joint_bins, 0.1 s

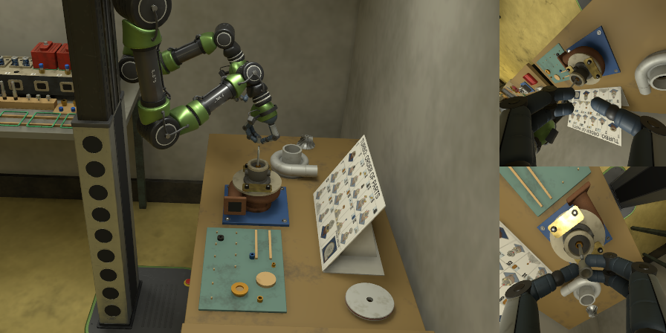R joints -36 -1 114 -32 -96 -122, 412 -32 257, -8 5 -100, -86 50 9, 7, tips 0 -12 129, 12 12 130, -12 11 130. L joints 0 -25 142 0 -88 -116, 351 141 322, 13 -58 -81, 60 69 -40, 21, tips 0 19 129, 12 -18 131, -12 -19 130. Torso joints 830. Base. Camera 341 -1667 1184, 2 85 -53, 100 0 4

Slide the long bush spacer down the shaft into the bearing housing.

128 127 126 128 130 129 0 128 128 128 128 128 128 128 128 128 128 128 128 128 128 128 42 128 128 128 128 128 128 128 128 128 128 128 128 128
